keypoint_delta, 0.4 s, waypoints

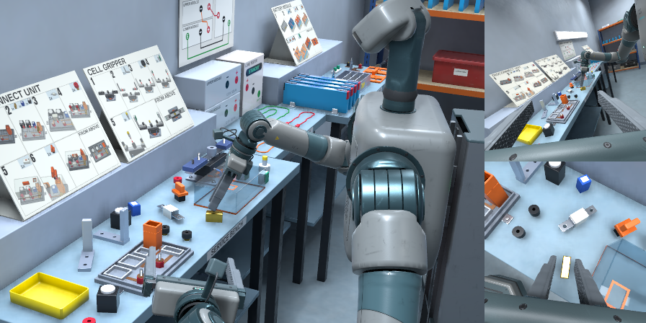R -47 808 1784, -41 91 1, 3 0 100, 37. L -65 595 1061, -11 7 99, 98 18 10, 128. Base. Camera 868, 2 36 93, 100 -4 0

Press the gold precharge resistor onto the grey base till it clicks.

R501512502503501501503500501 L500500500 B500500500
